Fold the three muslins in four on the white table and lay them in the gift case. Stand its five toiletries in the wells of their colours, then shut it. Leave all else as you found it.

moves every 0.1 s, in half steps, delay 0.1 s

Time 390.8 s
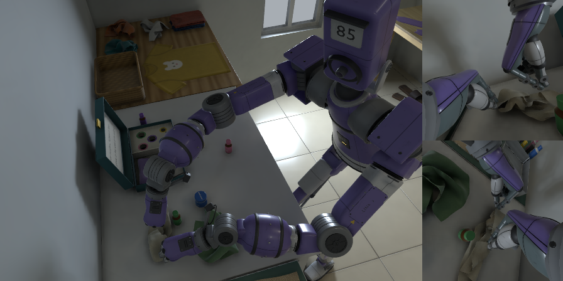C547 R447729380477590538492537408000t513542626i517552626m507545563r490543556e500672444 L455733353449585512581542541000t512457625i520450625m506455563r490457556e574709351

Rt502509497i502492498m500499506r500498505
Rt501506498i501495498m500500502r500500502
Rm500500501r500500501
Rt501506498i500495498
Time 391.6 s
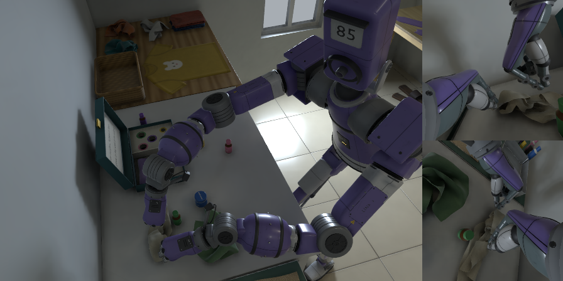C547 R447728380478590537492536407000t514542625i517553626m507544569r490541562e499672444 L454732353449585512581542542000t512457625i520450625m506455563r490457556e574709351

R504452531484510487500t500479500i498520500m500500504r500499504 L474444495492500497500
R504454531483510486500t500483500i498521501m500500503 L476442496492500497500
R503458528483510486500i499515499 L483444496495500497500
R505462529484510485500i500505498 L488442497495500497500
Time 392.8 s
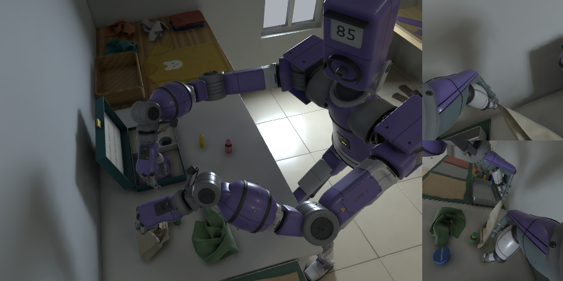C547 R452702399520598501473506404022t515521625i515573626m507543574r490540566e495670474 L446692353455589498584543534000t512457625i520450626m506455563r490457556e558687349

R508478529484514477500 L497448508493502496500
R509478527484512477500 L498454506492502497500
R510482525485512476500 L500458504494500498500
R508484524487514472500e507500530 L500458504494500501500
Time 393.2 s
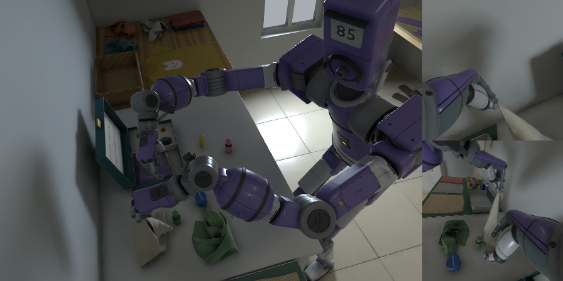C547 R455697405536592485464499407022t515521625i515573626m507543574r490540566e496672482 L446681355458590493585542531000t512457625i520450626m506455563r490457556e555680350

R508486524489512474500e508500529 L500462504494502501500
R508486524487512472500 L500464504494502501500
R510488521487512472500 L502468504496500500500
R512490522487514475500 L502470504496500500500
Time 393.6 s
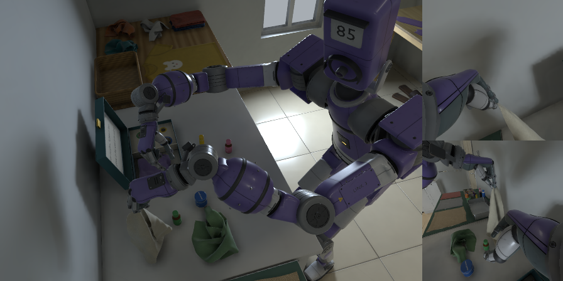C547 R457694410552581472455499411022t515521625i515573626m507543574r490540566e497673489 L446673356457590490585544529000t512456625i520450626m506455563r490457556e553675350

R512490522487514475500 L502470504494500501500
R511492519487512475500 L505476503494500501500
R508496510492506483500 L503486502
hold
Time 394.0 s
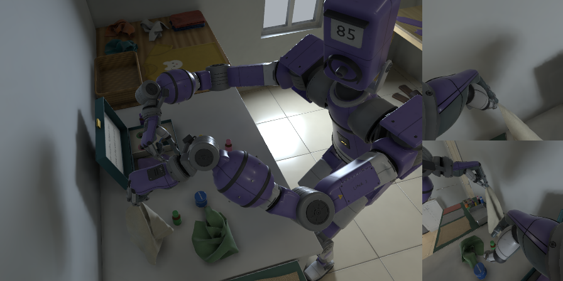C547 R460691414562568460446500416022t515521625i515573626m507543574r490540566e500676495 L447668356457589486585546527000t512456625i520450626m506455563r490457556e552672350

R500500500500500500500
hold
R500500500
hold
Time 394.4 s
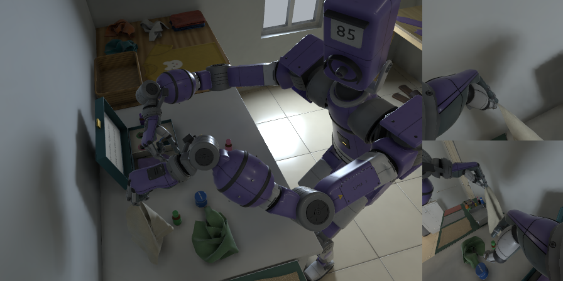C547 R460691414563567460446500416022t515521625i515573626m507543574r490540566e501676496 L447667356457589486585546527000t512456625i520450626m506455563r490457556e552671350

hold
hold
hold
hold
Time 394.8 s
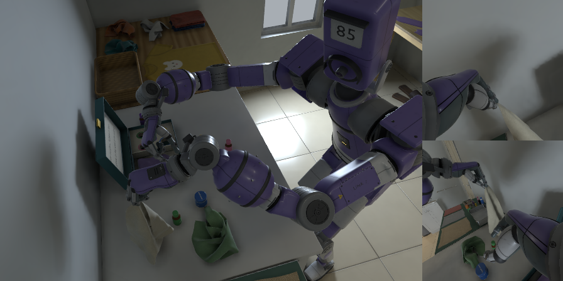C547 R460691413563567460446500416022t515521625i515573626m507543574r490540566e500676496 L447667356457589486585546527000t512456625i520450626m506455563r490457556e552671350

hold
L500474500499502502500
L502446501496502502500
R500500500 L503436502495500504500
L504440500495500504500e498464496
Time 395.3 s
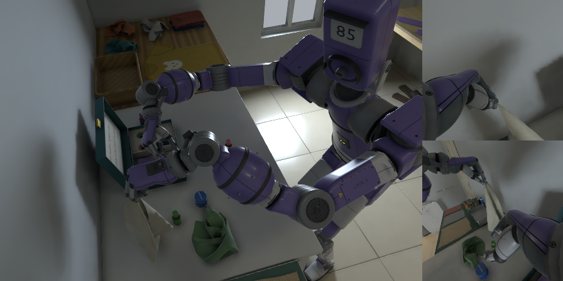C547 R460691413563567460446500416022t515521625i515573626m507543574r490540566e500676496 L447662356456588486585547526000t512456625i520450626m506455563r490457556e551668350

L504444500495500504500
L507446500497500505500
L508448503497500505500
L508452503495500504500
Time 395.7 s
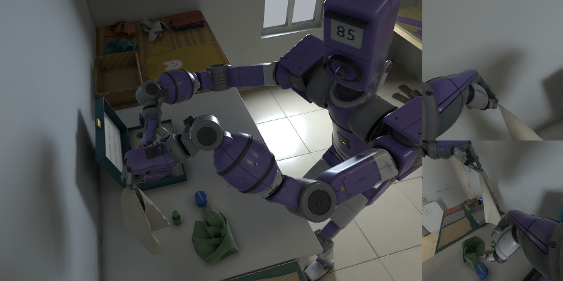C547 R460691413563567460446500416022t515521625i515573626m507543574r490540566e500676496 L448649357453586483583550524000t512456625i520450626m506455563r490457556e551661350

R501500503495504492500 L512454503496502502500
R501500506490508486500 L517454504497502501500
R503500509486510481500 L526456505498502499500
R507496512483512479500 L535454508499502497500
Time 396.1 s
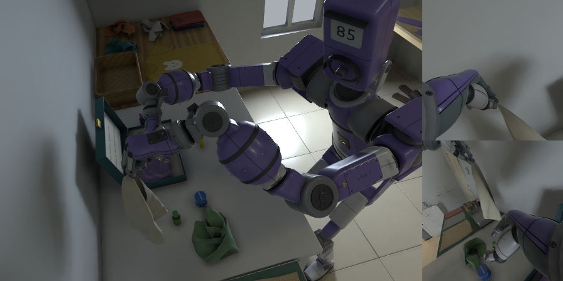C547 R460691414565562456444500417022t515521625i515573626m507543574r490540566e501678497 L450639357451585481582553522000t512456625i520450626m506455563r490457556e550656350

R507496514484514477500 L544458509498502496500
R509496515484514477500 L548464510498504496500
R509498513482512476500 L549474508
R509500508483512479500 L549482508500502496500e513494480
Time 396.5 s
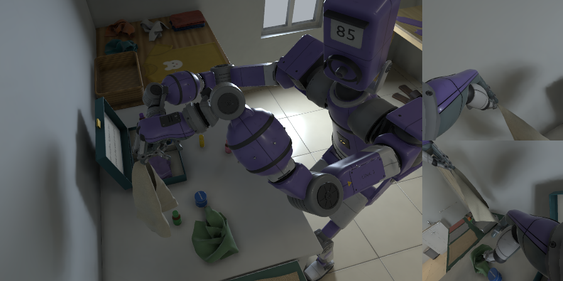C547 R462689416568545443436499423022t515521625i515573626m507543574r490540566e505681503 L459630359452586481584551520000t512456625i520450626m506455563r490457556e552652348

R507502504485510483500 L548490507500502493500e512492482
R507502504487508487500 L548492507500502493500e519488474
R506504502489508488500 L551494506502502494500e522484469
R506504502488506490500 L552496505502502494500e527484465
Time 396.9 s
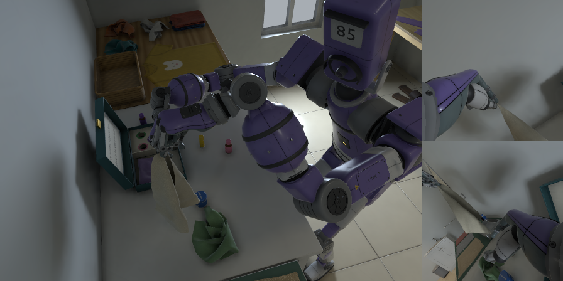C547 R464689417568528433430500429022t515521625i515573626m507543574r490540566e509685507 L470627361455587481586549518000t512456625i520450626m506455563r490457556e555651343

R505504503486506489500 L553498506502504494500e525484469
R505500503489508488500 L555496507502504494500e521488475
R506502502489508488500 L558498506503502492500e516492482
R503502502488506490500 L554498504502502494500e515496484
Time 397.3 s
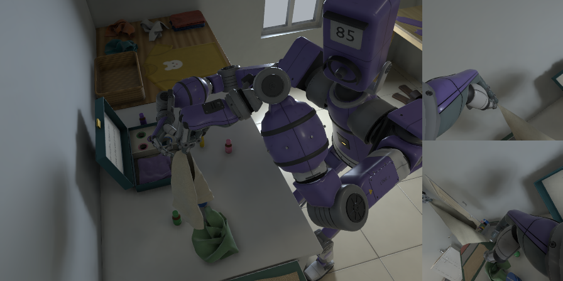C547 R465689418566516427426500433022t515521625i515573626m507543574r490540566e512689510 L482626362457589483588545517000t512456625i520450626m506455563r490457556e560648336

R502502501493504493500 L532500502500502496500
hold
hold
L499500502
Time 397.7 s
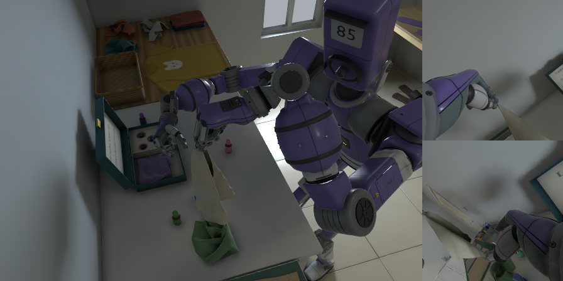C547 R465689418565509424424500435022t515521625i515573626m507543574r490540566e514690511 L490626363460590484589543516000t512456625i520450626m506455563r490457556e563648334

hold
hold
hold
hold
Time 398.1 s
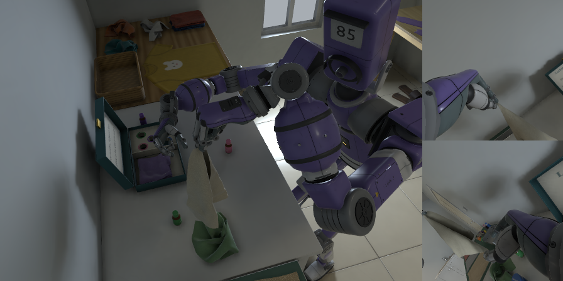C547 R465689418565509424424500435022t515521625i515573626m507543574r490540566e514690511 L490626363460590484589542516000t512456625i520450626m506455563r490457556e563647334

hold
B495500493
B482502478
B467503460
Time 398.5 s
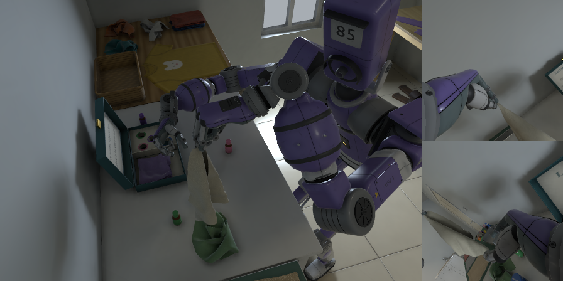C547 R465689419564509424423500436022t515521625i515573626m507543574r490540566e515690512 L490626364460590484589542516000t512456625i520450626m506455563r490457556e562647334

B456505446
B453505442
B454505444
B463504455
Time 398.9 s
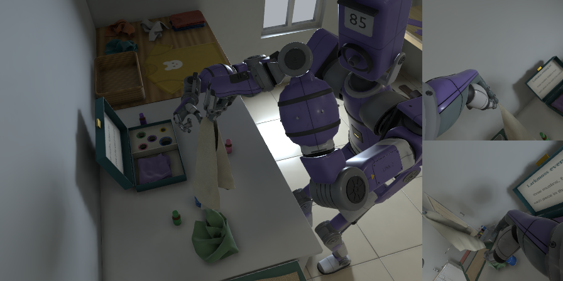C547 R481689448552509415415500448022t515521625i515573626m507543574r490540566e544690532 L497626390458590490591542502000t511456625i520450626m506455563r490457556e564647350

B476503470
B491501488
hold
hold
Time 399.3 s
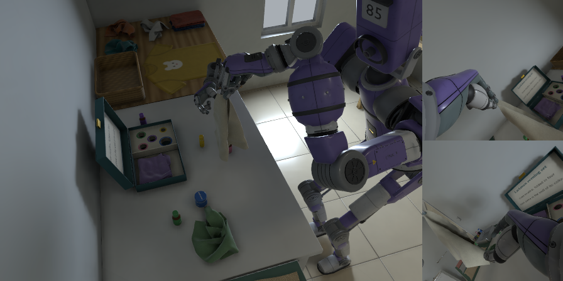C547 R494689465543509410410500457022t515521625i515573626m507543574r490540566e564690543 L505625406457590494590543493000t511456625i520450625m506455563r490457556e566647359

hold
hold
hold
hold
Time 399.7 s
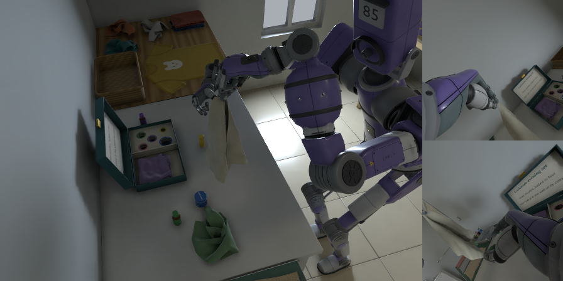C547 R492689464544509411410500456022t515521625i515573626m507543574r490540566e563690543 L503626405457590494590542494000t511456625i520450625m506455563r490457556e566647359

hold
hold
hold
hold
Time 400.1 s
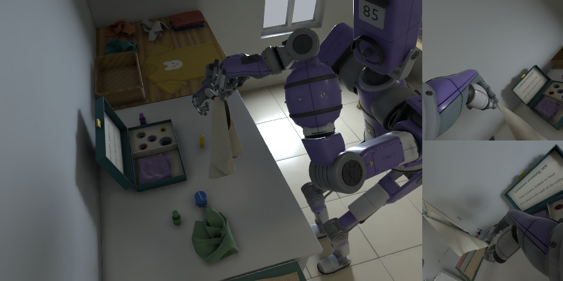C547 R492689464544509411410500456022t515521625i515573626m507543574r490540566e563690543 L503626405457590494590542494000t511456625i520450625m506455563r490457556e566647359

hold
hold
hold
hold
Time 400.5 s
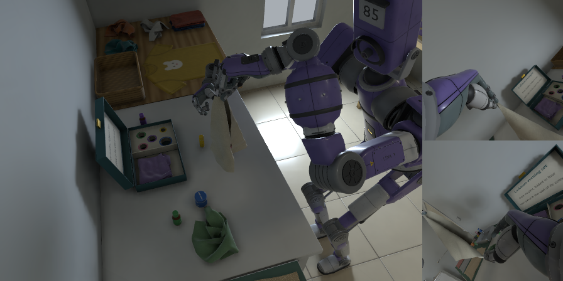C547 R492689464544509410410500456022t515521625i515573626m507543574r490540566e563690543 L503626405457590494590542494000t511456625i520450625m506455563r490457556e566647359

hold
hold
hold
hold
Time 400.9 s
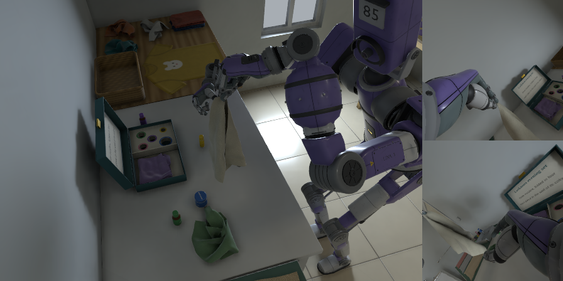C547 R492689464544509410410500456022t515521625i515573626m507543574r490540566e563690543 L503626405457590494590542494000t511456625i520450625m506455563r490457556e566647359

hold
hold
hold
hold
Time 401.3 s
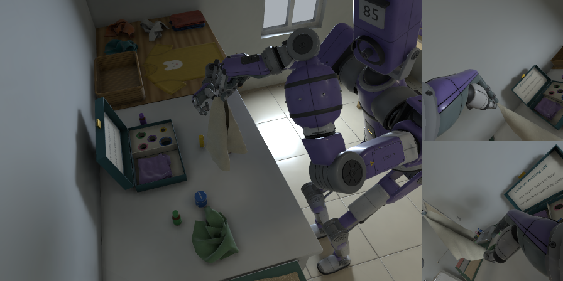C547 R492689464544509410410500456022t515521625i515573626m507543574r490540566e563690543 L503626405457590494590542494000t511456625i520450625m506455563r490457556e566647359

hold
hold
hold
hold
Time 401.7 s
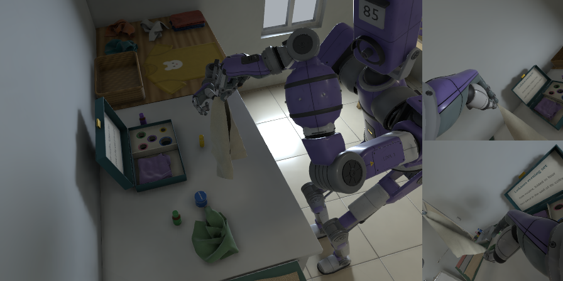C547 R492689464544509410410500456022t515521625i515573626m507543574r490540566e563690543 L503626405457590494590542494000t511456625i520450625m506455563r490457556e566647359

hold
hold
hold
hold
